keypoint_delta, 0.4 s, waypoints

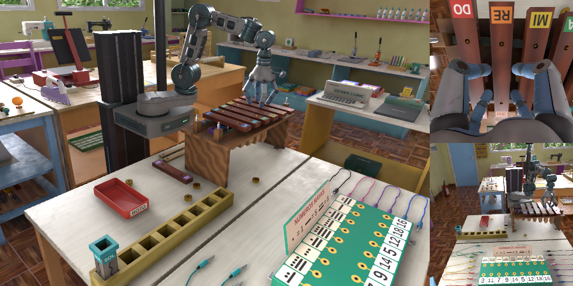R 217 400 1277, 0 100 0, -100 0 -9, 61, tips 0 -39 156, 41 0 157, 0 41 157, -40 0 157. Base. Camera 642, 2 44 90, 100 -5 0

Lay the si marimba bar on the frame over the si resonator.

R500477500505500501496500500t500497501i501500500m500501500r499500500 B500500500
